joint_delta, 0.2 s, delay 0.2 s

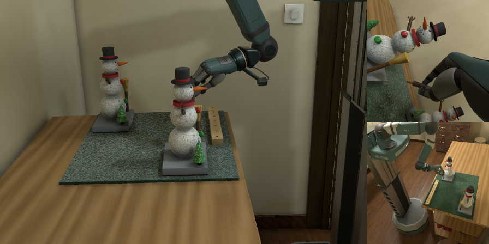R joints -18 82 126 -101 -28, 460 126 161, 67 -9 -74, 63 60 49, 0, tips 15 36 124, 16 57 126, 7 44 63. Torso joints 941. Base. Camera 467 1360 517, 2 -94 -34, -100 -1 -3

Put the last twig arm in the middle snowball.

R463469481493699500t501508498i501493497m500500500
